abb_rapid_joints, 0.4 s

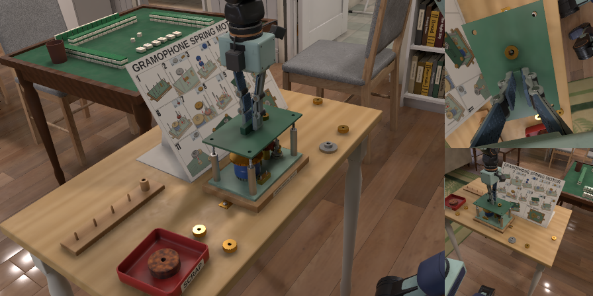R joints -29 28 -52 105 25 59 74, 484 -93 153, 0 -2 -100, -96 27 0, 13. Torso joints 281. Camera 189 698 611, 36 -77 -53, -92 -37 -10
MoveAbsJ [-29.5,28.1,-51.9,104.7,24.6,59.2,73.8], vmax, fine, tool0;
g_MoveTo 13.2;
Set_torso [281.1];

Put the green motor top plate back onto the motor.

MoveAbsJ [-28.9,28.9,-51.2,105.3,25.4,58.0,73.2], vmax, fine, tool0;
g_MoveTo 0.0;
